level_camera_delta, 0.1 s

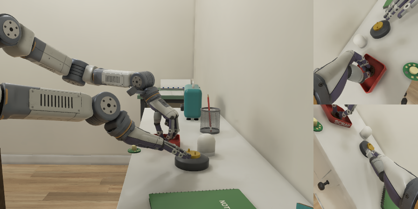R -10 306 722, 18 98 -5, 88 -14 46, 30, tips 55 104 75, 27 143 97, 4 153 102, -18 145 97, -40 122 87. L 32 291 996, -1 100 0, -88 0 48, 7, tips 15 -35 124, 24 -58 125, 6 -57 124, -10 -43 56, -22 -42 50. Base. Camera 318, 0 17 99, 100 0 0

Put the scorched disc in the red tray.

R500500500500500500499t500500500i500500500m500500500r500499500l500502497 L500500500500500500493t500496499i499503499m500502499r500500500l501501501 B500500500
